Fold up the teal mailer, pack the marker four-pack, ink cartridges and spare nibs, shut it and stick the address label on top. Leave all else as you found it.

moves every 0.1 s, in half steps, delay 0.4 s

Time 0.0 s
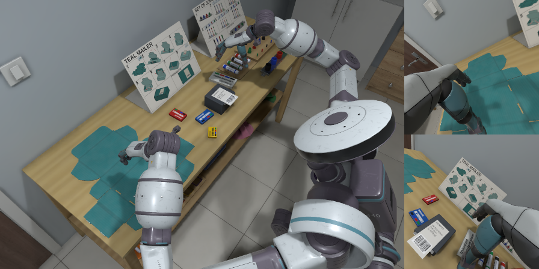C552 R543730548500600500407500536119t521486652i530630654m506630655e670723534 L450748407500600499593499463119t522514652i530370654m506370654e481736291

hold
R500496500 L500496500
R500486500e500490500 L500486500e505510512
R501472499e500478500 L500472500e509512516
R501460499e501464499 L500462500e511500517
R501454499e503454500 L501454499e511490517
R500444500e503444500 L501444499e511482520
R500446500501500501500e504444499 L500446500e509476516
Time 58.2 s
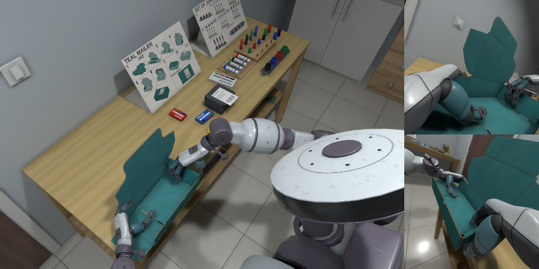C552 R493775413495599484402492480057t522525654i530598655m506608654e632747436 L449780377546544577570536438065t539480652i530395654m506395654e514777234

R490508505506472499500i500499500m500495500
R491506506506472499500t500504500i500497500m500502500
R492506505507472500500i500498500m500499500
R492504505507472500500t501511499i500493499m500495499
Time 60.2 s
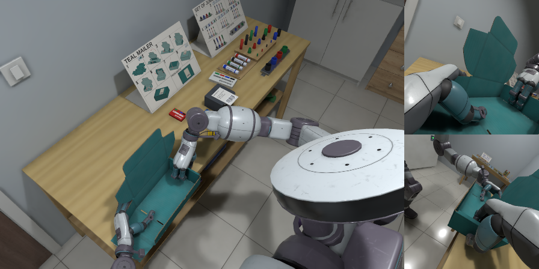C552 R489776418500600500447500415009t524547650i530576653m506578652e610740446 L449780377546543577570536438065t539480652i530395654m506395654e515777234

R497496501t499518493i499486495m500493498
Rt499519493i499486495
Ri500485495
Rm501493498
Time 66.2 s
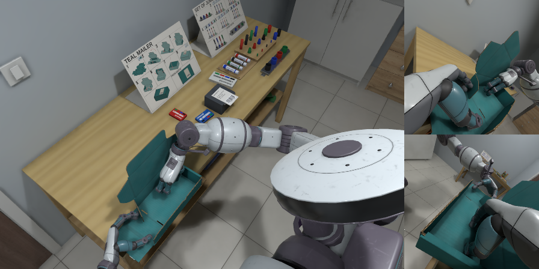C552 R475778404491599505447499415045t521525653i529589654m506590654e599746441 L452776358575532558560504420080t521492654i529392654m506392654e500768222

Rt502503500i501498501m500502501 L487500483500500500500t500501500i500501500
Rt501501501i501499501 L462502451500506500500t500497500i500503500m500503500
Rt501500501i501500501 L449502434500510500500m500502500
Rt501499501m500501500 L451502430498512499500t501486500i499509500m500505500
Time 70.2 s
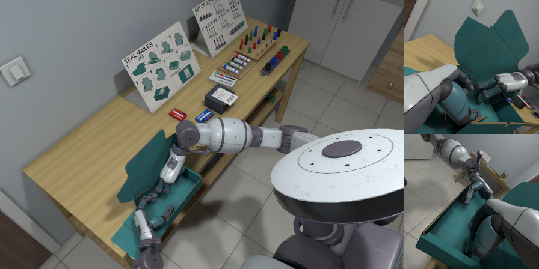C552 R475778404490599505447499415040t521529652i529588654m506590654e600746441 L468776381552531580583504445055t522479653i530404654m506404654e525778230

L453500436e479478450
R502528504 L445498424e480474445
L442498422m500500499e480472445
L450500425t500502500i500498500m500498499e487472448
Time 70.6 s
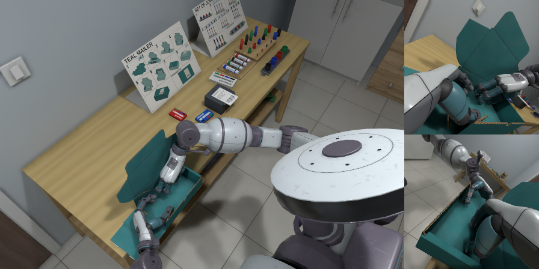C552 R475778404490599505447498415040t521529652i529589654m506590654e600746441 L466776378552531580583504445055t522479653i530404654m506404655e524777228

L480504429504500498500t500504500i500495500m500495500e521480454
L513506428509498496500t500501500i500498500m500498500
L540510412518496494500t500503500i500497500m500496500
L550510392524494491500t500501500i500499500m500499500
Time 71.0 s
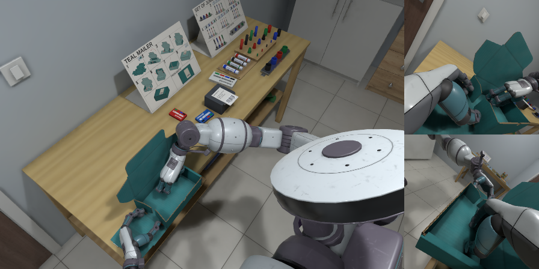C552 R475778404490599505447499415040t521529652i529588654m506590654e600746441 L455775360552531580583504445057t522481653i530404654m506404654e519770214

L555510384527494491500t500505500i500496500m500496500
L553510387524496491500t500501500i500499500m500499500
L544510410520496491500t500504500i500496500m500496500
L531508437516498493500t500506500i500494500m500494500
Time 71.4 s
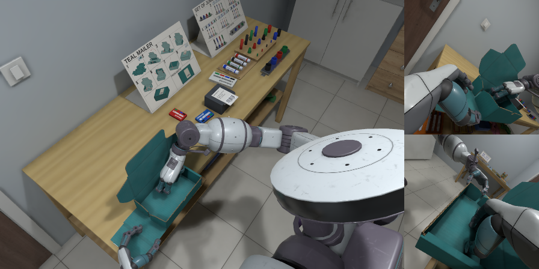C552 R475778404490599505447499415040t521528652i529588654m506590654e600746441 L459776345551522583585507447064t521484653i530400654m506400654e531768207

L519506469t500510500i500491500m500491500
Lt500511500i500489500m500490500
Lm500492500
hold
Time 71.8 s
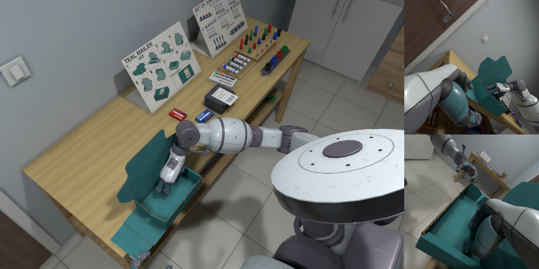C552 R475778404490599505447499415040t521528652i529588654m506590654e600746441 L470776323547506588587510452070t521487653i530397654m506396654e559765204

hold
hold
hold
L498500503
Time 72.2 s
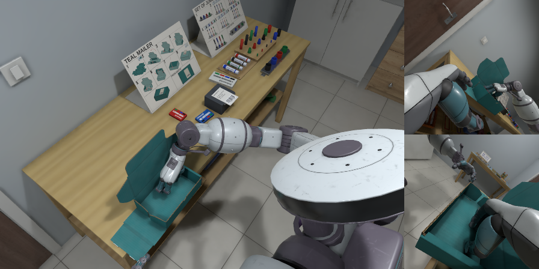C552 R475778404490599505447499415040t521528652i529588654m506590654e600746441 L471776321548504588587511452093t521499653i530385654m506385654e564765204

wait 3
R504526505 L499520502
R504524505 L500540504503500499500
L500560504509498496500
L501570506515496495500
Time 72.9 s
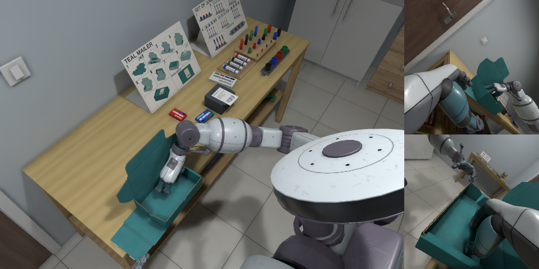C552 R475778404490599505447499415040t521528652i529588654m506590654e600746441 L471776321548504588587511452095t521500653i530384654m506384654e564765204

L503572507517494496500e513524548
L499558509513496498500e494516525
R502524504 L482534515506498499500e474512512
L461512521e459514513
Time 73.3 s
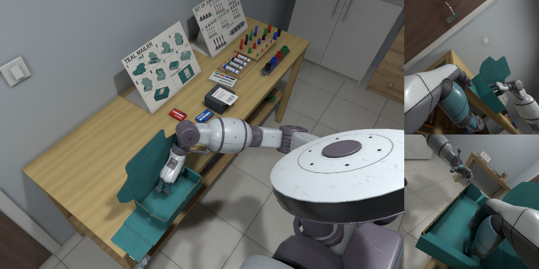C552 R475778404490599505447499415040t521529652i529588654m506590654e600746441 L472787321546497589588512454095t521500653i530384654m506384654e567769213

L449500530e451516515
L448496531e450516516
L459480529e463508508
L473460521e477500495
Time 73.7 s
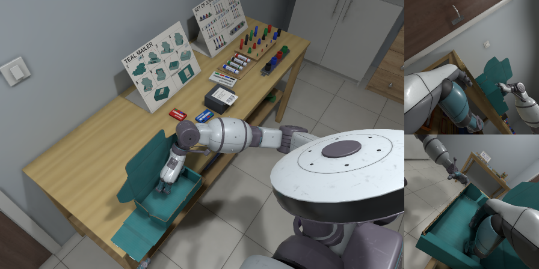C552 R475778404490599505447499415040t521529652i529588654m506590654e600746441 L469794324544491589589515457095t521500653i530384654m506384654e565772217

L487442518496500507500e485494482
L496432518492500516500e485490474
L499424525489502526500e474488470
L499420537486506531500e452486468
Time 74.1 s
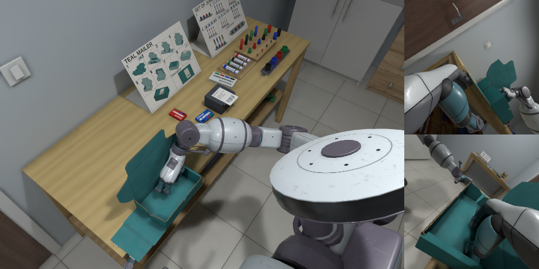C552 R475778404490599505447499415040t521529652i529588654m506590654e600746441 L460791329545491589589514457095t521500653i530384654m506384654e556774220

L501428545483510532500
L503436549482510529500
L508458552488500528500i501499500
L515484556494490525500
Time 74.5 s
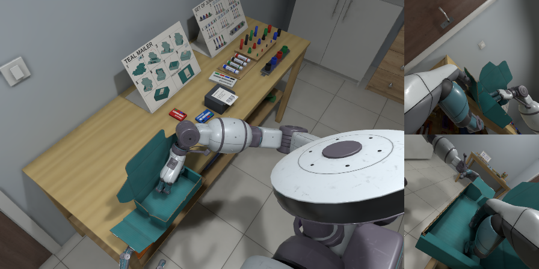C552 R475778404490599505447499415040t521528652i529588654m506590654e600746441 L459775334546506588585524454095t521500653i529385654m505384654e549772212

L523498570497482528500
L526498579496476533500
L527494575495472535500
L526488561492472533500
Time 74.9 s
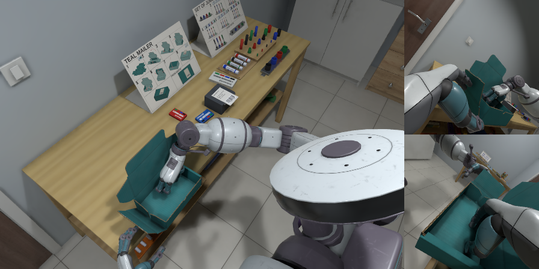C552 R475778404490599505447499415041t521528652i529588654m506590654e600746441 L461767344544524587579536450095t521500653i530384654m506384654e541771210

L524482545487480529500
L522480537481490528500
L517486534474504524500i501501501
L513496536469512516500
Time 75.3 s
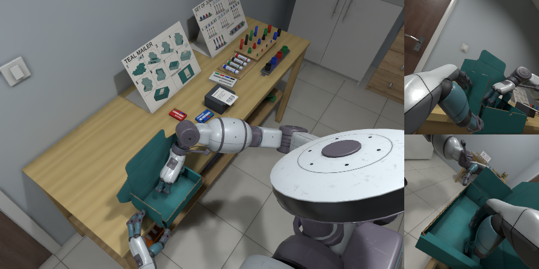C552 R475778404490599505447499415040t521528652i529588654m506590654e600746441 L465766359520536591576553463095t521500653i530384654m506384654e550775219

L509506536461516506500
L505510534458514500500
L503514530455512496500t500497501i499498500
L500520526453510497500t500492501i499501500m500503500e440520567
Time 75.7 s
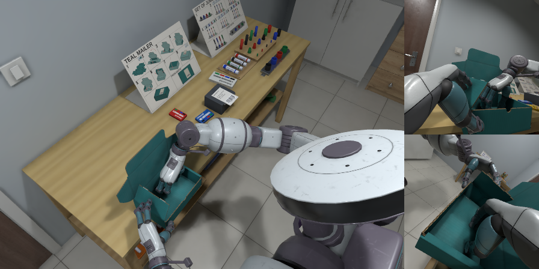C552 R475778404490599505447499415041t521528652i529588654m506590654e600746441 L469763365512551586568558456098t521502653i530383655m506384654e551776222

L498520522453508497500t500488501i499504500m500504500
L496520518453506497500t500482501i500509501m500506501
L493522512452502499500t500483501i500508501m500506501
L490524505452498501500t500488500i500504500m500505500
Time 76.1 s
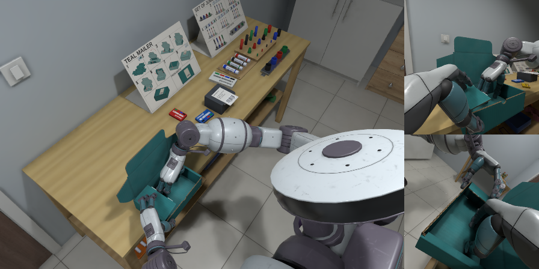C552 R475778404490599505447499415041t521528652i529588654m506590654e600746441 L470765370518573566563543436098t521501653i530383655m506383654e544780234

L487524502457494504500t499493500i500498499m500503500
L485524498465494507500t497497500i500495499m499501500
L488518497478496505500t496499500i500495499
Lt496499500i500496500m499499500
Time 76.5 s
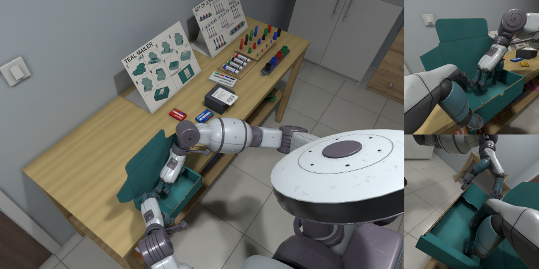C552 R475778404490599505447499415041t521528652i529588654m506590654e600746441 L470769371520590539562519424085t524495654i530392656m506386655e529783246

Lt496499500i500497500
Lt496499500
L494508499498502499500t497500500i500498500m499498500
L489512495498516503500
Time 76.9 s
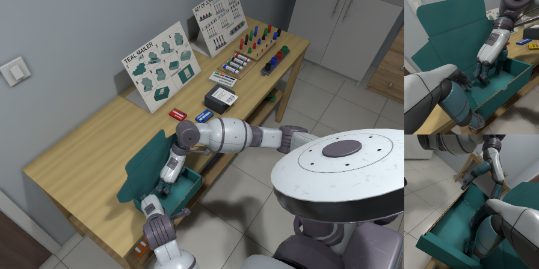C552 R475778404490599505447499415040t521529652i529588654m506590654e600746441 L469771370516596522565507424089t525496654i530387655m507388654e521783253

L485516491497530505500
L482518487496538507500t498499500
L481516489496540507500t497495500i500501500m499501500e442478469
L481516493497538505500t497485500i500507500m499504500
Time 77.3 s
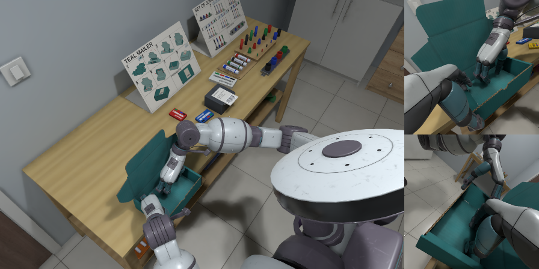C552 R475778404490599505447499415040t521529652i529589654m506590654e600746441 L469772370515597521561507421092t524498654i530384655m507387654e519782252

L482514498497534505500t498474500i500514500m499508500
L485516502495532504500t500470499i499518500m500510500
L486514503496530502500
L488512504498530503500t502481497i500515498m500516499
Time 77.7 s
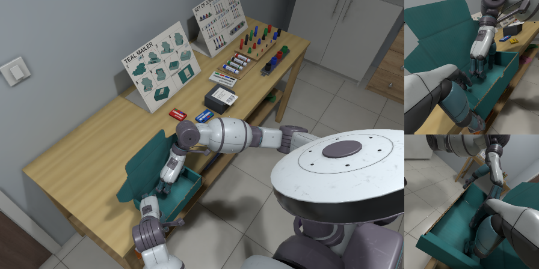C552 R475778404490599505447499415041t521528652i529588654m506590654e600746441 L466774368513598515541509409094t523500653i530385655m506386654e510779246

L489512507498528503500t502491498i500508498m499511499
L490512508497528505500t500502500i500498500m499500500
L490512508497528505500t500501501i500496502m500498500
L490510508497528505500t499502501i500497502m500497501
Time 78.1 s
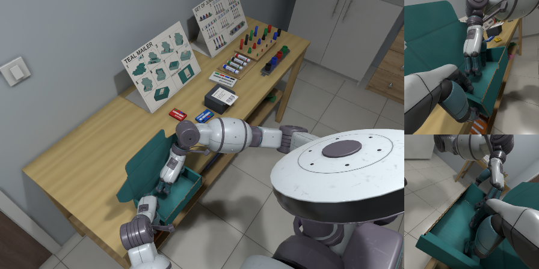C552 R475778404490599505447499415041t521528652i529588654m506590654e600746441 L463776367512599510516508402049t521470653i529406655m507396654e497774243

L491506506498528503500t500499500i500501500m500501500e468488513
L491504506497528505500t500499500
L494504506497528505500t501501500i501505499m499500500
L494504506499528506500t501495499i500508499m500502500
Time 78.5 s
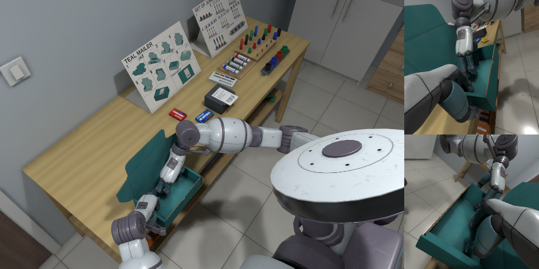C552 R475778404490599505447499415041t521528652i529588654m506590654e600746441 L462778369509599506495507400049t521471653i529406656m506397654e489770244

L494502506499528506500t501488497i500512498m500504500
L492502505497528505500t502480495i500516497m500507499
L493500503497528505500t502481495i500514496m500506499
L493500503498526503500t502480494i500513496m500506499
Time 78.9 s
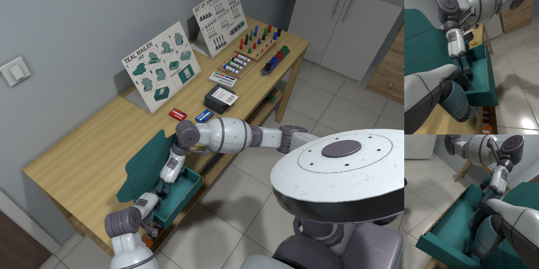C552 R475778404490599505447499415041t521528652i529588654m506590654e600746441 L461778370506600503474505404046t522470653i530409655m506397654e482767247

L493498503498522503500t500482494
L494498501498520503500t499480493i500516496m500506499
L494498501500518504500
L494496501499512502500t498481494i499518496m500504500
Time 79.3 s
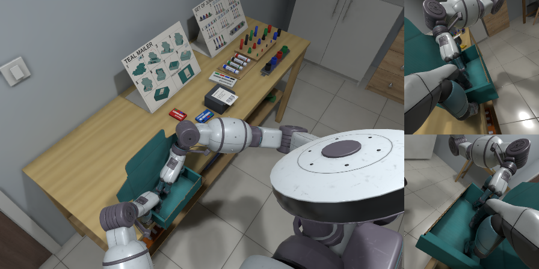C552 R475778404490599505447499415041t521528652i529588654m506590654e600746441 L460778369503600501457502410029t524460651i530418653m506404653e477765249

L494494501t498481494i499520495m500503500
L497494501t498480493i500521494
L497494501t498480493i500523494m500503500
L497490501
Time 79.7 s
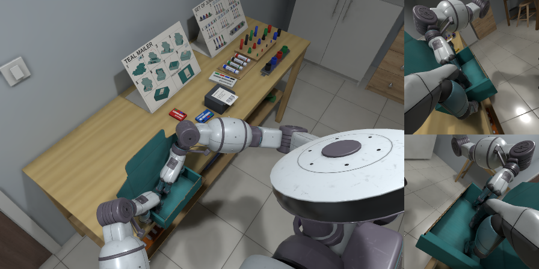C552 R475778404490599505447499415041t521528652i529588654m506590654e600746441 L459778369500600501445500416024t525458651i530416654m506410652e473762251

L498488503t499479493m500503500
L500488504t500479492i500516494m500503499
Lt501478492i500514495m500503500
Lt501478492m500503500
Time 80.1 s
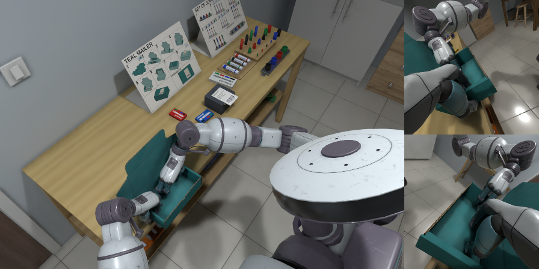C552 R475778404490599505447499415041t521528652i529588654m506590654e600746441 L458777369500600500445500417015t523455651i529424654m506414652e472762251

L501492503i500513496
Lt501478491i500515495m500503499
Lt501478491i499516494
L501494506t501478491i499517494m500502500
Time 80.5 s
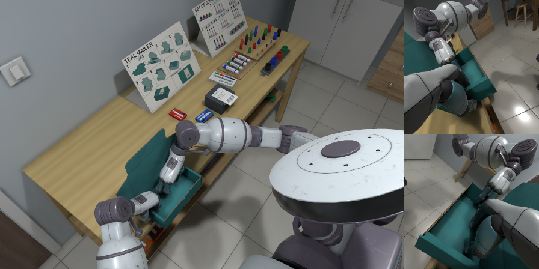C552 R475778404490599505447499415041t521527652i529587654m506590654e600746441 L458776369500600500444500417009t522452651i530428653m506418652e472761251

Lt501477491
R503522502 Li500517494m500501500
R502510501501500498500 L501500503t501476490i500518493m500502500
R497498501500500500500 L498504503
R492494505 L491504506
R484496511 L487502511
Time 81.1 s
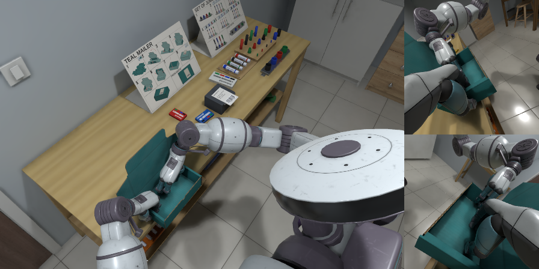C552 R475778404490599505446499416041t521527653i529587654m506590654e600746441 L458776369500600500445500417007t522451652i530428654m506421652e471761251

R473498521t500499500i500501500 L474502519500498500500e494498525
R462500528 L462502528e491496534
R451500538 L451502538t502476490i498519493m500502499
R444502541500502500500 L444504541499498502500
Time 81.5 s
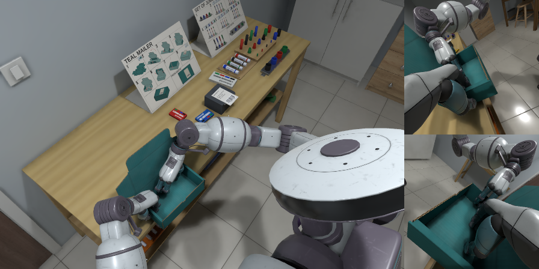C552 R474777405490599505446499416043t522526653i529590655m506590654e599746441 L457776370500600500445500417005t521450651i531428654m506422652e471761252

R442502544 L442502544
R443502543 L442502544500498500500
R447500540 L448502539500498500500
R456500534 L457502532t504477490
